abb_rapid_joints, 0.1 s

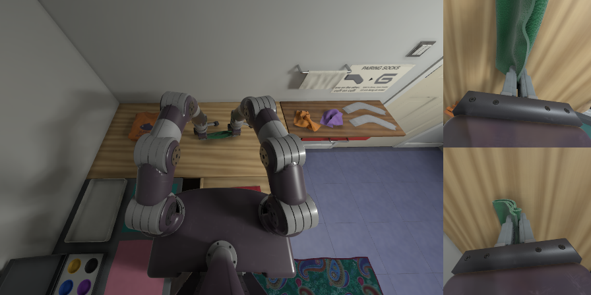R joints -13 57 23 66 -3 22 -80, 564 -80 874, 18 2 -98, -98 -10 -18, 15. L joints -10 55 21 78 -11 17 118, 537 116 873, 17 3 -98, -98 -13 -17, 10. Torso joints 800. Base. Head 0 60. Camera 11 0 1662, 50 0 -87, 0 -100 0
T_ROB_R: MoveAbsJ [-12.8,57.3,23.4,66.5,-3.3,22.2,-79.9], vmax, fine, tool0;
T_ROB_R: g_MoveTo 14.6;
T_ROB_L: MoveAbsJ [-10.2,55.0,21.1,77.7,-11.2,16.9,118.1], vmax, fine, tool0;
T_ROB_L: g_MoveTo 10.2;
Set_torso [800.0];
Set_base [0.0,0.0,0.0];
Set_head [0.0,60.1];

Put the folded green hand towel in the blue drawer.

T_ROB_R: MoveAbsJ [-12.5,54.4,23.4,68.3,-3.2,23.4,-79.8], vmax, fine, tool0;
T_ROB_R: g_MoveTo 7.7;
T_ROB_L: MoveAbsJ [-10.3,52.6,20.4,79.1,-9.7,18.5,115.7], vmax, fine, tool0;
T_ROB_L: g_MoveTo 5.1;
Set_base [0.1,0.0,0.0];
